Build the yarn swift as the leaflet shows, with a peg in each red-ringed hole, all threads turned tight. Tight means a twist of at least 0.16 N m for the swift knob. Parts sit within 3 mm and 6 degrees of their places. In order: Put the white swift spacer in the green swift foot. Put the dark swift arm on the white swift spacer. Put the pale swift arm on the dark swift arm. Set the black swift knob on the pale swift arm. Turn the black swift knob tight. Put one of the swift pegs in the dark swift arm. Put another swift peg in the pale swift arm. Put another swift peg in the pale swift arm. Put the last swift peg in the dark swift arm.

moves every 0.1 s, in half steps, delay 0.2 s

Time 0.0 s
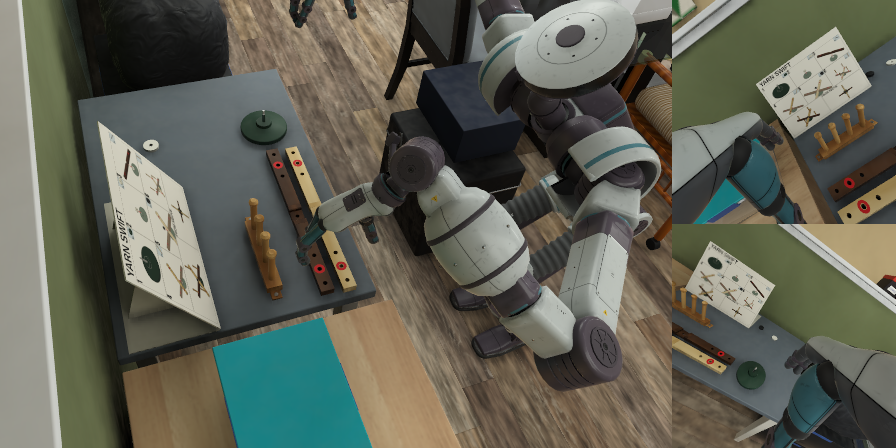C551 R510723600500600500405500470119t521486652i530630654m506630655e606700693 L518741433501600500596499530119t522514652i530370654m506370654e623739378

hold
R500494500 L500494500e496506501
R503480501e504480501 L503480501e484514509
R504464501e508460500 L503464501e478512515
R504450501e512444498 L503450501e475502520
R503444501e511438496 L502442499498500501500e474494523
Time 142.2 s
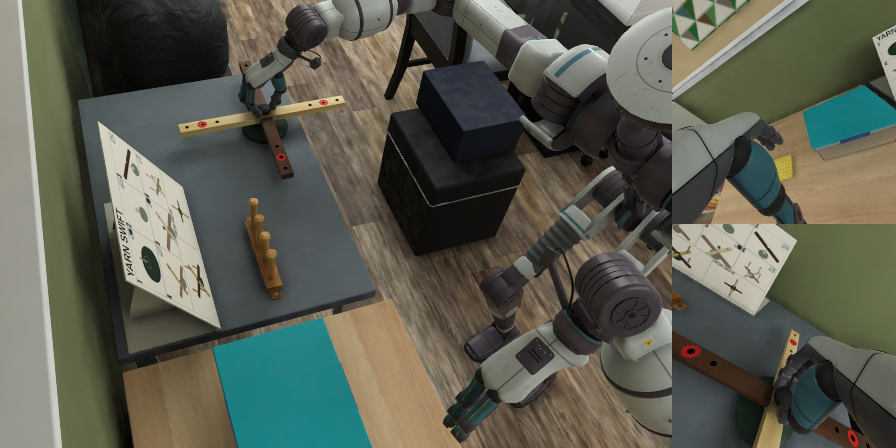C551 R472778574501600500404501472021t516537652i534577654m508578654e595724641 L571713345501600500582499557119t522514652i530370654m506370654e672735332

R499500498t514523493i498490497m500490496
Rt506509498i499496499m500496499
Rt499500500i499500500m499500500
Rt500499500i500501500m500501500
hold
Rt502500500i500501500m500501500
Rt502499500i500502500m500502500
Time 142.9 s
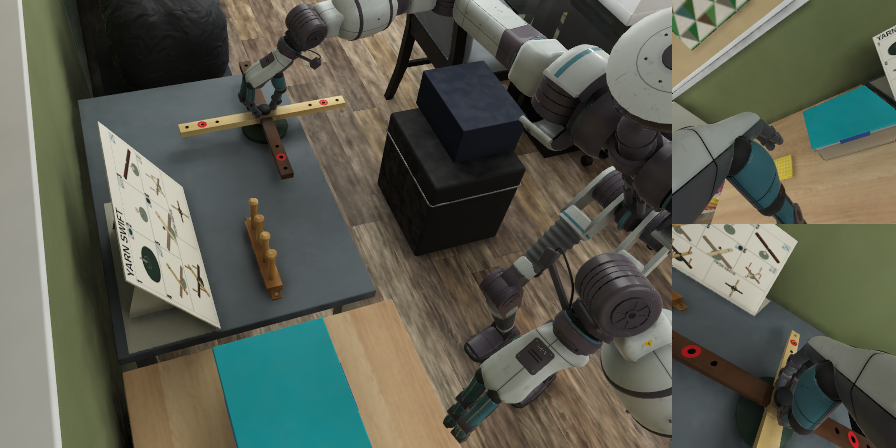C551 R471778573501600499404501472024t514534652i534579654m508579654e595724641 L571713345501600500582499557119t522514652i530370654m506370654e672735332

Rt503496500i500506500m500505500
Rt505496500m500505500
Rt505497501
Rt503499501m501501500
R500496500
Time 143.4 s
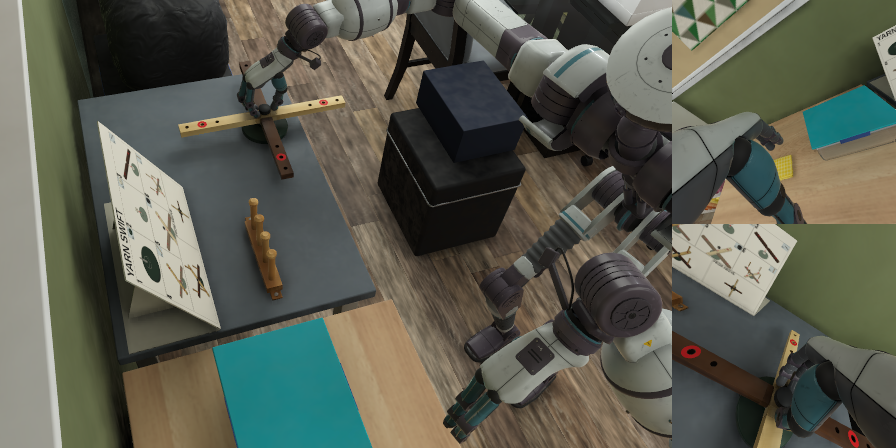C551 R472778573501600499404501473033t518531652i534584654m508584654e595724641 L571713345501600500582499557119t522514652i530370654m506370654e672735332

R500492500500502500500t501501500i499501500
R499486498
R499480498
R500472500
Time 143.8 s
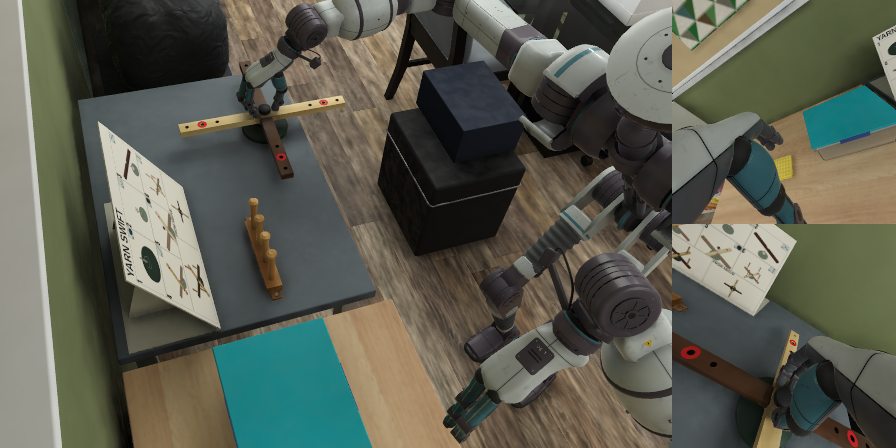C551 R472777573501600499404501473035t521530653i534585654m509585654e595724641 L571713345501600500582499557119t522514652i530370654m506370654e672735332

R500466500
R499454496
R498446488
R499446463500502500500
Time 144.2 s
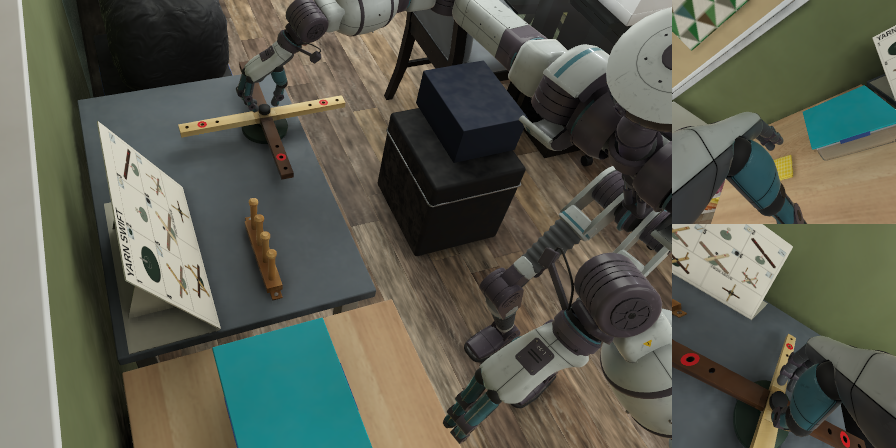C551 R472772573501600499404500474035t521530653i533586654m509585654e594723641 L571713345501600500582499557119t522514652i530370654m506370654e672735332

R498454434502504499500
R498466406502506499500
R497478390500506500500
R498488385500506500500
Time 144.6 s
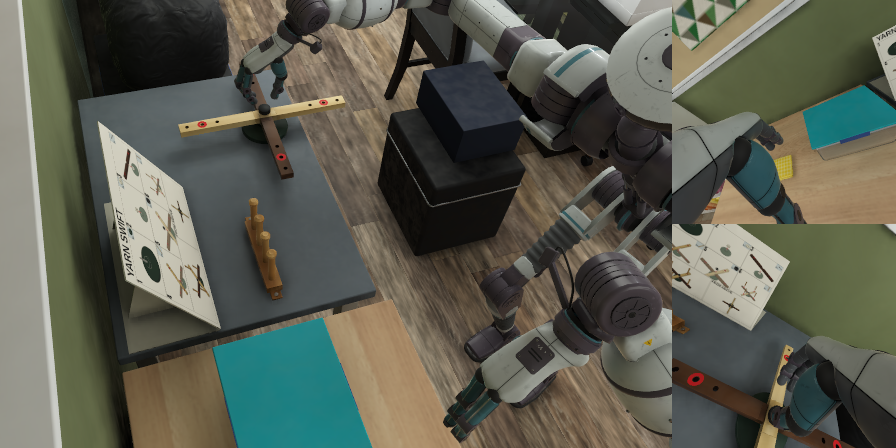C551 R472761566501600499403501475035t521530653i533586654m509585654e590722639 L572713345501600500582499557119t522514652i530370654m506370654e672735332

R496490386501506502500
R498490385501506502500
R498488385500506500500
R498488385500506500500
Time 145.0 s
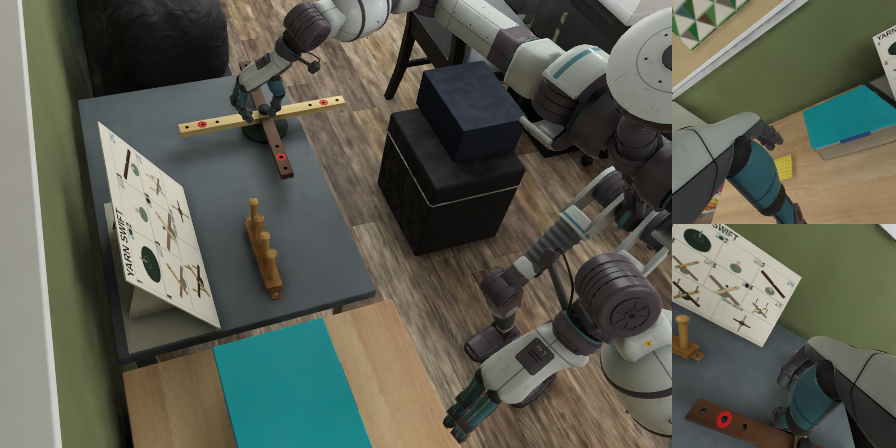C551 R471758544501600500402500480035t521530653i533586654m509585654e577719631 L571713345501600500582499557119t522514652i530370654m506370654e672735332

R498488385500506500500e430480436 Le500500500
R498490385500506500500
R496484386501506502500
R498490385503506501500
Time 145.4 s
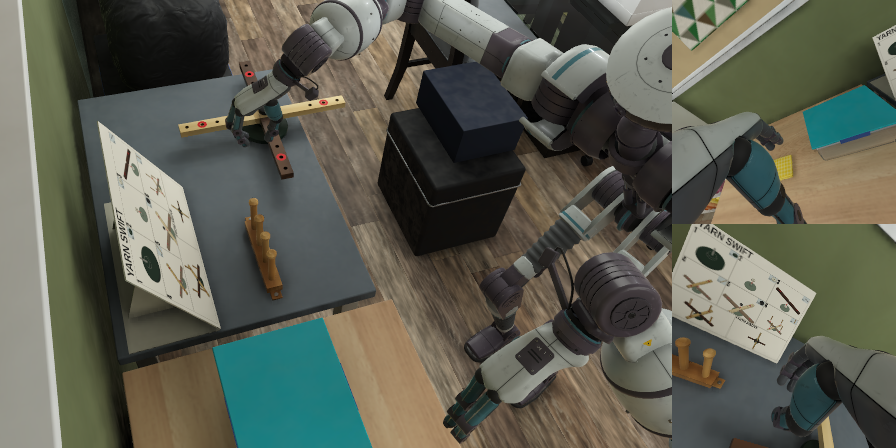C551 R471756520501600500401501484035t521530653i533586654m509585654e563717619 L571713345501600500582499557119t522514652i530370654m506370654e672735332

R498490385501506502500
R499496396500506500500e445484423
R500504412500504500500e454486433
R498516440501504502500e471492453
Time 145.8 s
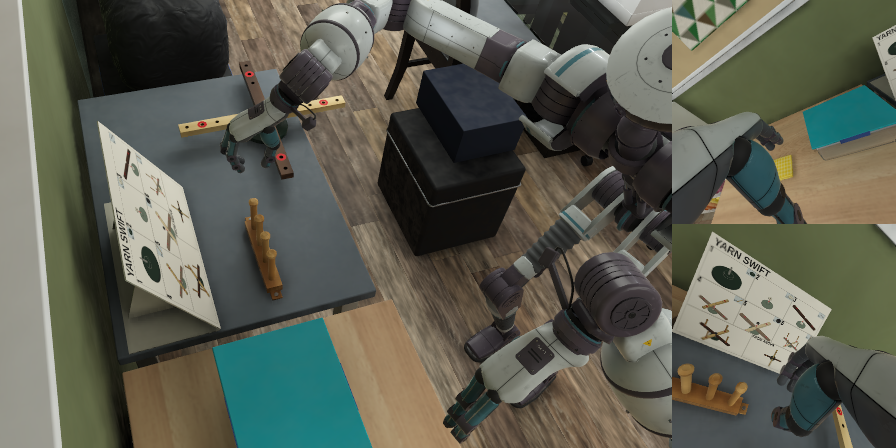C551 R470753496500600500401500489035t521530653i533586654m509585654e549713603 L571713345501600500582499557119t522514652i530370654m506370654e672735332

R499528463
R499526484
R500520494
R500512500
